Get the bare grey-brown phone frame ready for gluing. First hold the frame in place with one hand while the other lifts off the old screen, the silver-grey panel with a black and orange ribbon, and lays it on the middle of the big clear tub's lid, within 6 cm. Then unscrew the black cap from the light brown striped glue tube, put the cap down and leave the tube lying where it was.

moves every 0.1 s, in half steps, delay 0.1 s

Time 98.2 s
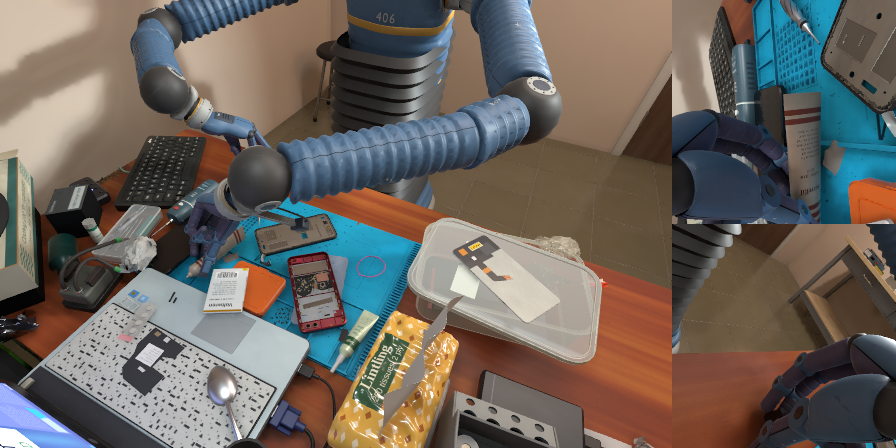C543 R451626431514599501598486513028t515518644i524561642m507561642r491531570e378582538 L444624358454583468544489411038t515485644i524432642m506432642r491469570e586575404

R501498501i500501500 L497492506
R501486501t500499500m499501500 L497488506
R501474501t500500499 L497484506
R500464503t500501500e499484493 L497478506
R498462504t500502500 L500472506
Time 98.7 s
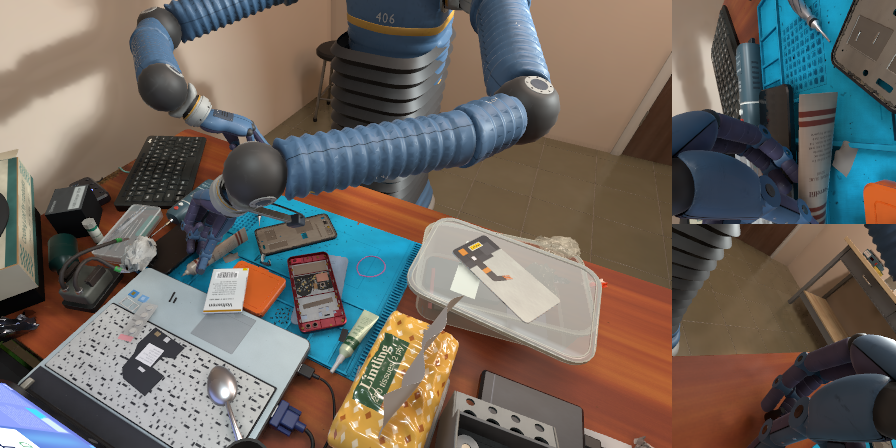C543 R451624431514599501598486513028t515519644i524562642m506562642r491531570e378581537 L442623359454583468544489411038t515485644i524432642m506432642r491469570e585574404

R496460504m501500500 L504464510e496484498
R491458508 L511456515e506480497
R480444513 L518454519e516484496
R471430519501500501500 L527458524e526490495
R465420521 L543454529e543488493
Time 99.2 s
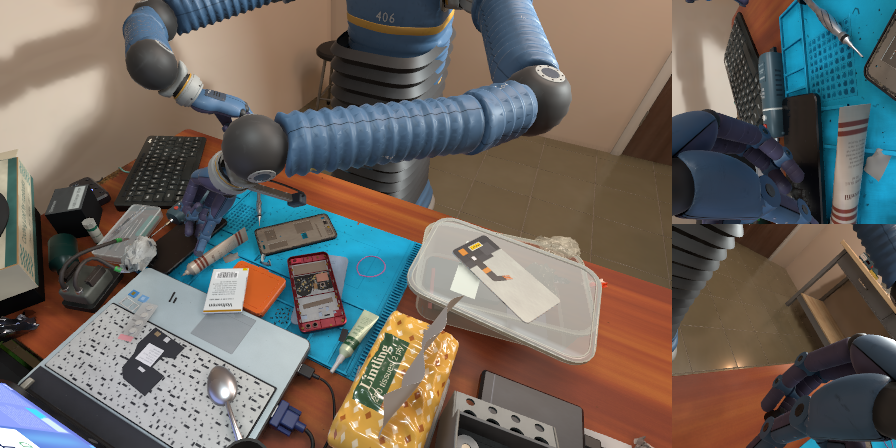C543 R447611433514599501598486513026t515521644i524562642m507562642r491531570e375574540 L444613363454582467544489411038t515485644i524432642m506432642r491469570e590569403

R465416521 L558444536e560482494
R471430519 L568440544e570480496
R480450513 L570436547e572480499
R490474507 L572436545e568480500
L568440544e565480503
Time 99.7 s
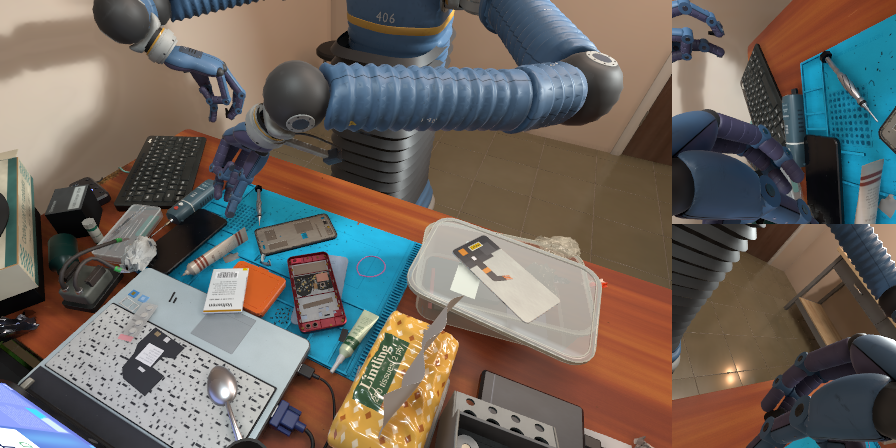C543 R439595438514599501598486513026t515521644i524562642m507562642r491531570e373567544 L458600372454582467544489411038t515485644i524432642m506432642r491469570e606563402

L555452536e549484503
L540464526
L521480514
L505492506
hold
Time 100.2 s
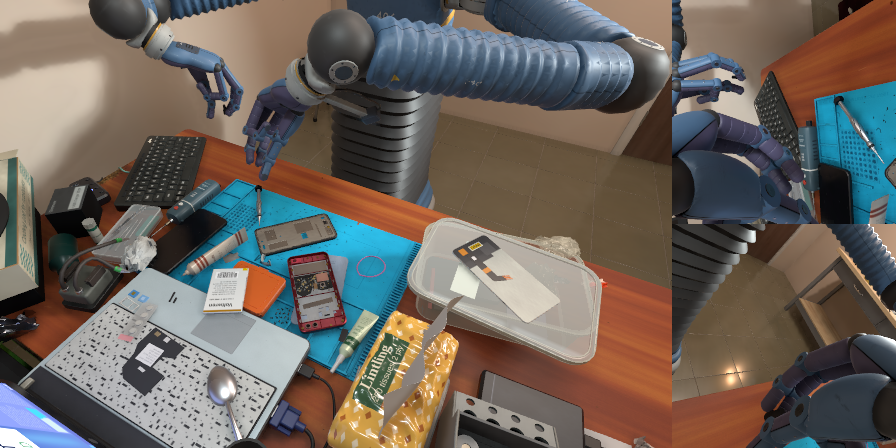C543 R439594438514599502598486513026t515521644i524562642m507562642r491531570e373567544 L470589380454582467544489411038t515485644i524432642m506432642r491469570e619558402

L501496501
hold
R507502499499504501500 L494508497503500503500
R516514494500506503500 L485528489507500507500
R526528484500510506500 L472552482511500512500
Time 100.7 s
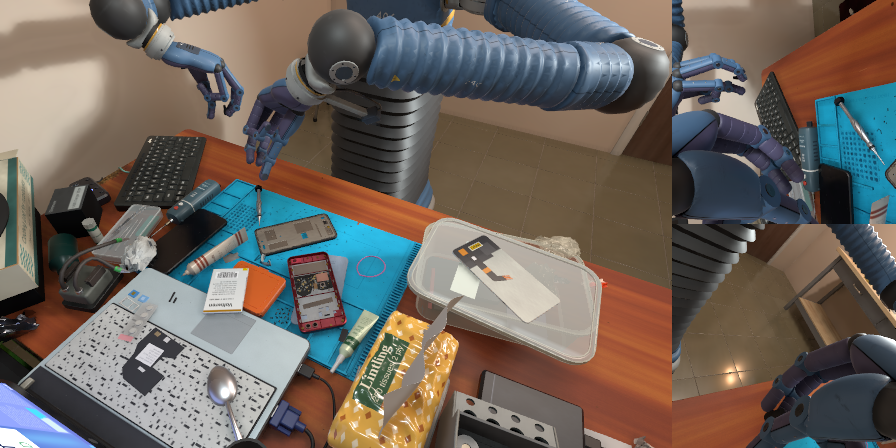C543 R439594437514599501598486512026t515521644i524562642m507562642r491531570e373567544 L470590380453582468544490411038t515485644i524432642m506432642r491469570e619559402

R536538477500514508500 L461570476514500515500e465566503
R542544475500516508500 L460576474515500516500e462568506
R545548472500518508500 L466568477514500515500e463566507
R546546474498518510500 L474554486510500510500e467556509
R542546478498516510500 L482548492505500506500e474544507
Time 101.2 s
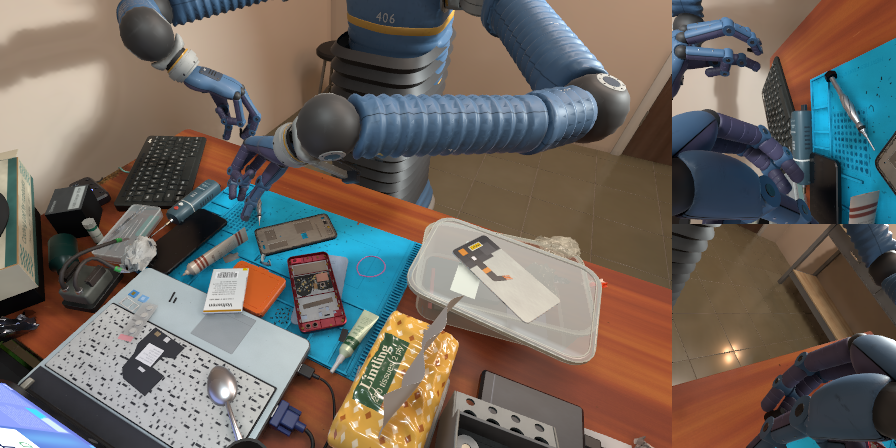C543 R448605431507600501600493499026t515521644i524562642m507562642r491531570e375570539 L460607374443579478544507410038t515485644i524432642m506432642r491469570e612575404

R533538480500512508500 L489542497501500504500e481534506
R526536487500508506500 L494542500e484530506
R516534491 L493530504e486522505
R510536496499504501500 L487514512e484514504
R506536500 L484506518500500500500e483510502
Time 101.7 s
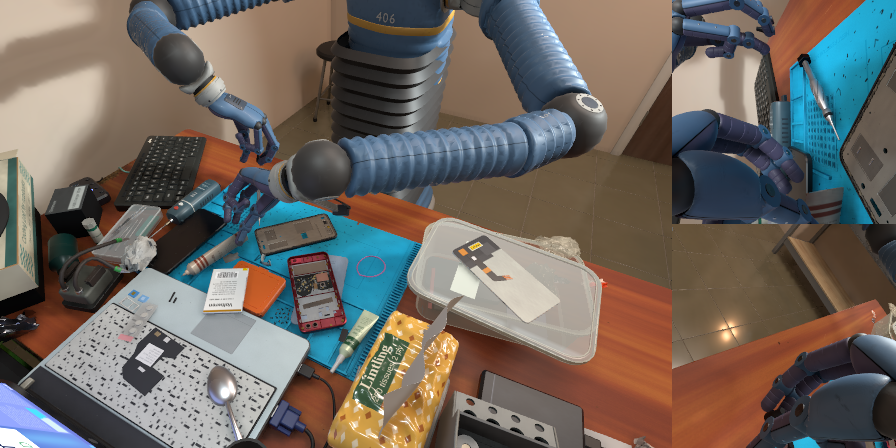C543 R456617426500600500599500489026t515521644i524562642m507562642r491531570e378572534 L456619373441578481543511411038t515485644i524432642m506432642r491469570e609582405

R503524500 L484498521e482506501
R503516500 L485496519e482504501
R501512501 L485498519e482506501
R501508501 L487490518e483502499
R501508501 L491480517e486498499
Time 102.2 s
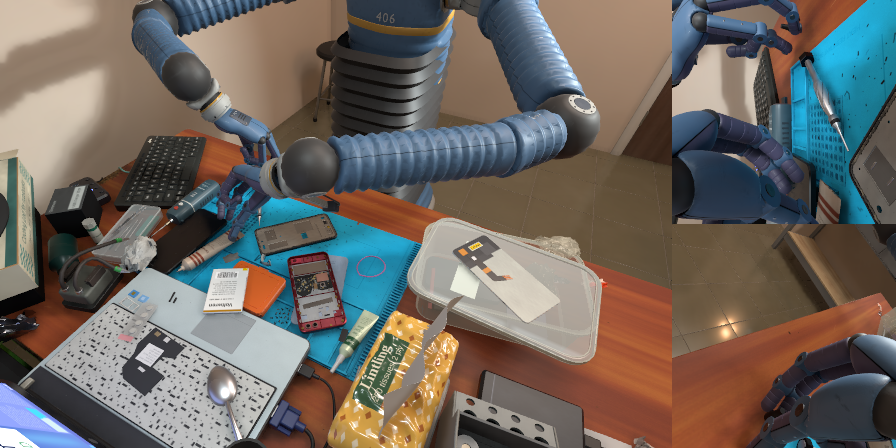C543 R457624426500600500599500488026t515521644i524562642m507562642r491531570e379576534 L452620378441578481543511411038t515485644i524432642m506432642r491469570e605583405

R501504501 L501462513e496488498
L512448510e504480496
L528440504e520478495
L546438493e533480497
L560434488e545478499
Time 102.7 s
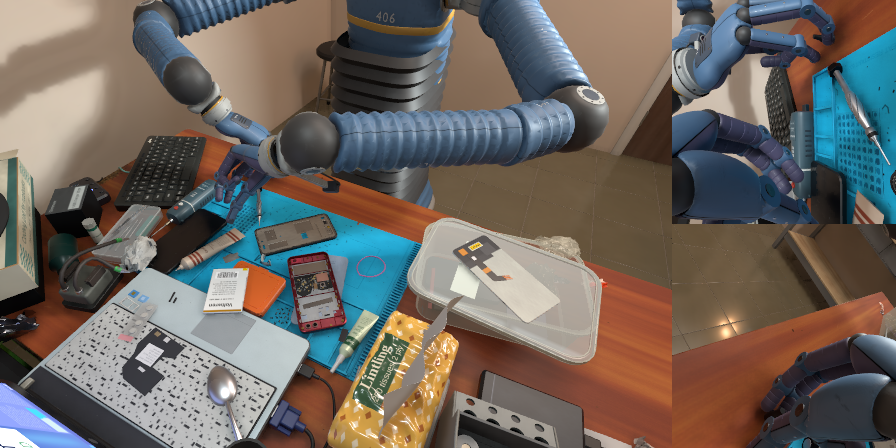C543 R457626426500600500599500488026t515521644i524562642m507562642r491531570e379576534 L454611380441578480544511411038t515485644i524432642m506432642r491469570e608578404

L571428483e552474501
L576428485e554476502
L573430484e549476503
L561440487e538480503
L546452490e527486502
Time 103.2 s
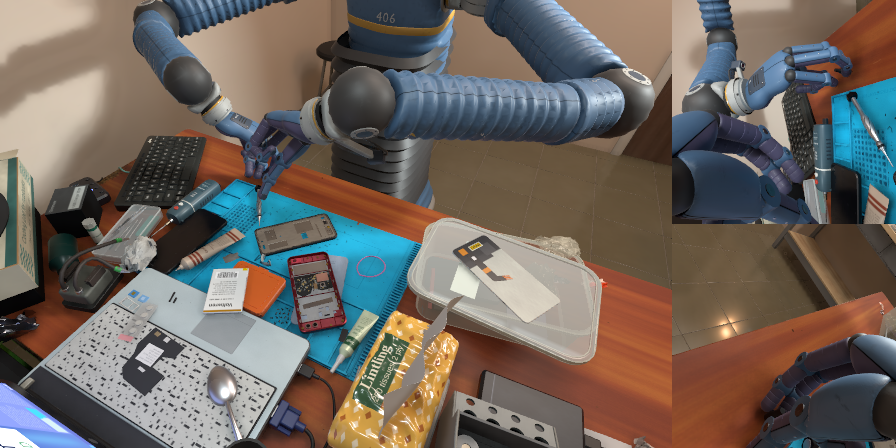C543 R457626426500600500599500488026t515521644i524562642m507562642r491531570e379576534 L472593376441578480544511411038t515485644i524432642m506432642r491469570e624570404

R499498501 L526474495e513494502
L510488499
hold
hold
hold
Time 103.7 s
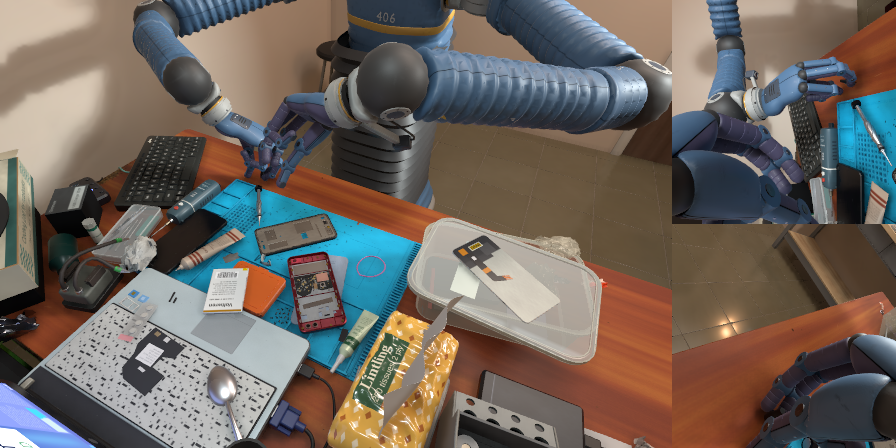C543 R457626425500600500599500488026t515521644i524562642m507562642r491531570e379576534 L478587374441578481543511411038t515485644i524432642m506432642r491469570e629568405

hold
R500496503
R498496504 L497496503
hold
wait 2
Rt500498500i500503501m500499499
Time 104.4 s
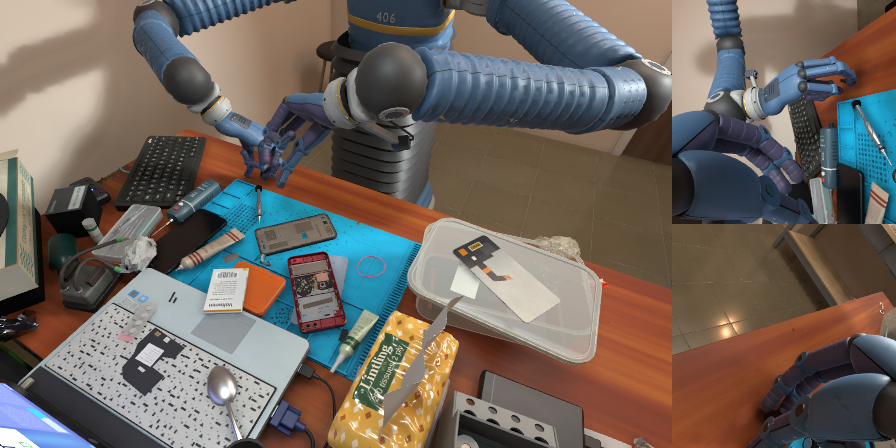C543 R456626426500600500599500488026t515521644i524562642m507562642r491531570e379576534 L478587374441578481543511411038t515485644i524432642m506432642r491469570e628568405

Rt499487501i499516503m499488491 L500496503
Rt499470500i497533503m498477471
Rt500463497i494541500m499476455
Rt501467494i492533497m500487454
Rt501477493m501495472 L500496503
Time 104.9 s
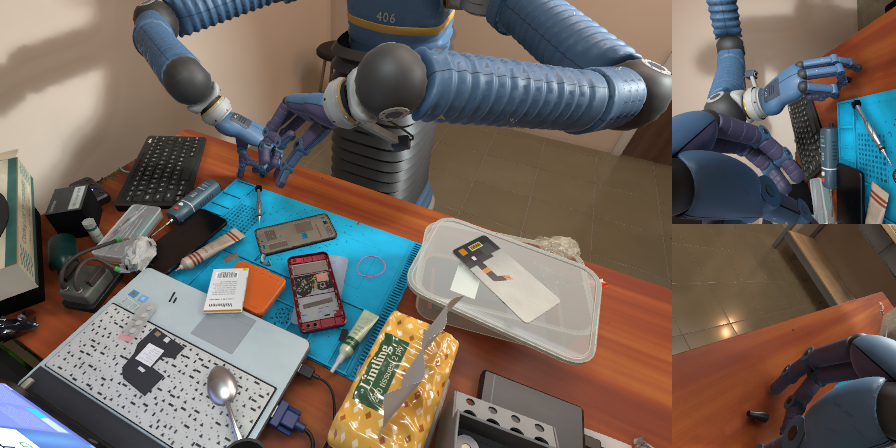C543 R456626426500600500599500488064t515490644i520600645m505537604r491531570e379576534 L478587374441578481543511411038t515485644i524432642m506432642r491469570e628568405

Ri497506498m501497488
Rt500495498m501499493
Rm501500495
R500494503
R500478503
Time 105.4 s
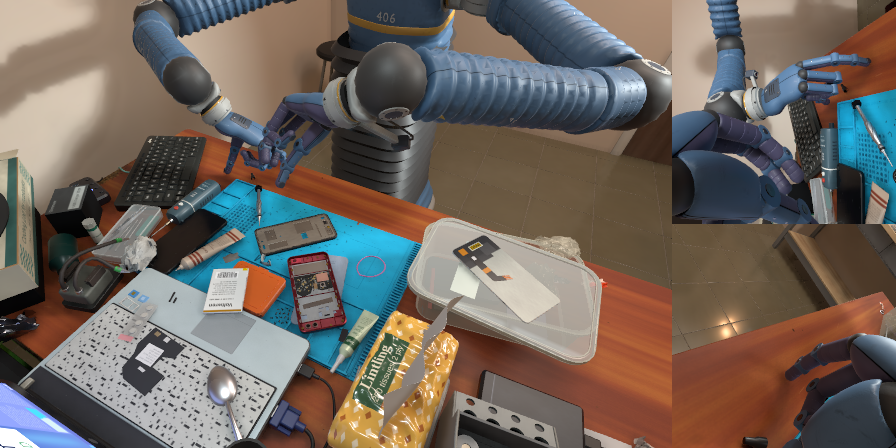C543 R456626426500600500599500488084t515473639i515611642m507534581r491531570e379576534 L478587374441578481543511411038t515485644i524432642m506432642r491469570e628568405

R499460501
R497448503
R493444507e496476498
R480434513e491470505
R467424520e487470515
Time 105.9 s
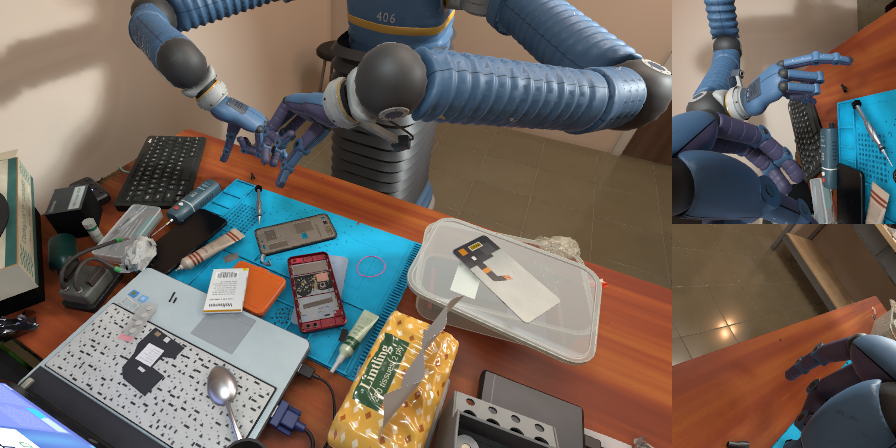C543 R456616426500600500599500488084t515473639i515611642m507535581r491531570e378572534 L478587374441578481543511411038t515485644i524432642m506432642r491469570e628568405

R459418524e485468522
R458416525e486468521
R465428521e489472518
R477450516
R488470508
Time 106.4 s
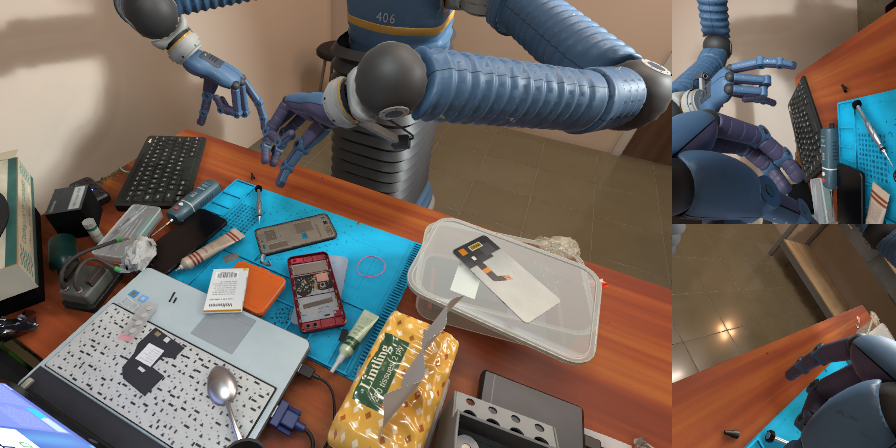C543 R446597431500600499599500488084t515473639i515611642m507535581r491531570e373563541 L478587374441578481543511411038t515485644i524432642m506432642r491469570e629568405

R496488504
hold
hold
hold
hold
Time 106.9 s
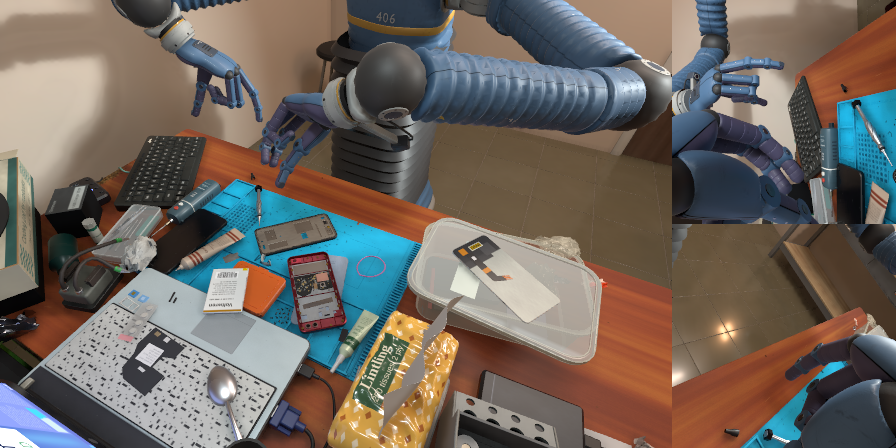C543 R444593432500600500599500488084t515473639i515611642m507535581r491531570e373561542 L478587374441578481543511411038t515485644i524432642m506432642r491469570e628568405

hold
hold
hold
hold
hold
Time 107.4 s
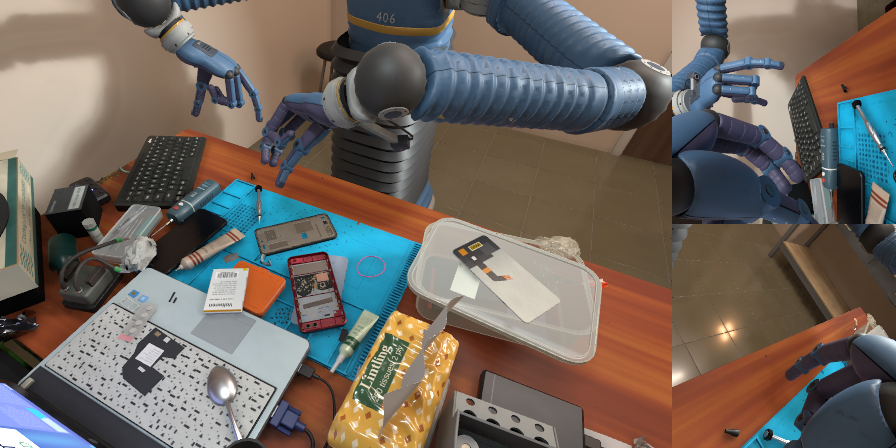C543 R444593432500600500599500488084t515473639i515611642m507535581r491531570e373561542 L478587374441578481543511411038t515485644i524432642m506432642r491469570e628568405

done
